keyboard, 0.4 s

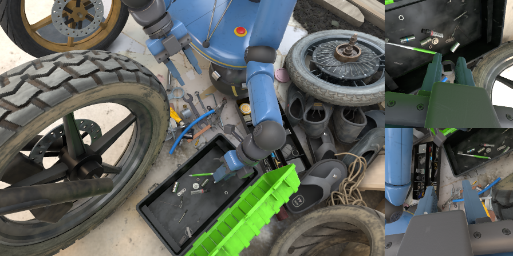R 19 521 367, 52 76 -40, -82 31 -49, 42. L 130 735 150, -39 88 -26, -85 -46 -26, 24. Camera 949, 5 92 38, 100 -6 0

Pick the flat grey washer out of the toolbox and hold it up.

R> d1 r6 s5 k1 q2 L> a4 r85 w21 e5 j14 x23
